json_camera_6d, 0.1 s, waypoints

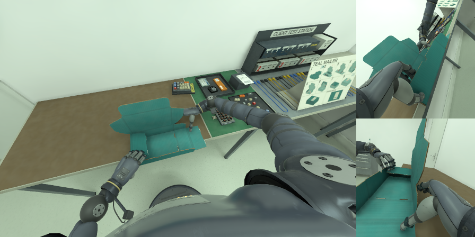R 19 46 695, -40 85 33, -91 -32 -26, 96, tips 21 -12 123, 21 99 126, 4 107 125, -13 107 122, -28 104 103. L -178 201 562, 7 0 100, -52 85 4, 46, tips 16 -15 125, 21 -76 125, 4 -77 125, -12 -72 122, -28 -74 110. Base. Head -15 54. Camera 1427, 0 -59 -81
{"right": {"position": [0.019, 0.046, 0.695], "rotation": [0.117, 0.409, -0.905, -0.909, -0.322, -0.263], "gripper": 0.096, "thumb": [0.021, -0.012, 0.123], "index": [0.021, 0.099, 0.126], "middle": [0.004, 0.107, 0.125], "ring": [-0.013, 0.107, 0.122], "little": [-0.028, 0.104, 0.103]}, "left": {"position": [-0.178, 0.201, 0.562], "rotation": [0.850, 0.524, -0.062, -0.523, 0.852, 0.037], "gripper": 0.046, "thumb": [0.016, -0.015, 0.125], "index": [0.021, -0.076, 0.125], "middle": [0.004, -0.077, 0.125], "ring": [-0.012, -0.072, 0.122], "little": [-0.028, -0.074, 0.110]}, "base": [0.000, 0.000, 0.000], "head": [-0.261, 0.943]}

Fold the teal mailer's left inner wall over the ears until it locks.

{"right": {"position": [0.020, 0.052, 0.705], "rotation": [0.148, 0.431, -0.890, -0.898, -0.319, -0.304], "gripper": 0.086, "thumb": [-0.009, -0.010, 0.119], "index": [0.022, 0.094, 0.127], "middle": [0.004, 0.106, 0.125], "ring": [-0.013, 0.106, 0.122], "little": [-0.028, 0.105, 0.102]}, "left": {"position": [-0.180, 0.201, 0.565], "rotation": [0.850, 0.524, -0.055, -0.524, 0.852, 0.026], "gripper": 0.041, "thumb": [0.015, -0.017, 0.125], "index": [0.021, -0.071, 0.125], "middle": [0.004, -0.075, 0.125], "ring": [-0.012, -0.068, 0.122], "little": [-0.028, -0.070, 0.110]}, "base": [0.000, 0.000, 0.000], "head": [-0.246, 0.941]}
